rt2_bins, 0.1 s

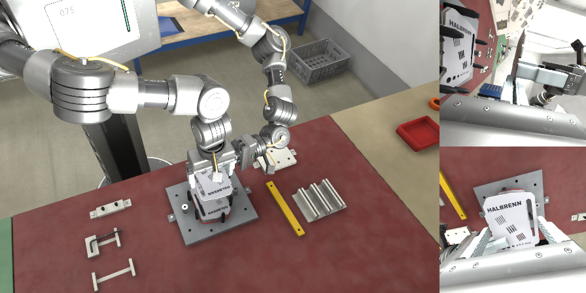R 538 50 162, -1 0 -100, -28 -96 0, 99. L 517 87 153, -11 -99 0, 1 0 100, 4. Camera 914 -244 911, -47 40 -79, 63 78 2

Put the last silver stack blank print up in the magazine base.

0 128 128 128 128 128 128 56 128 128 128 128 128 128 255
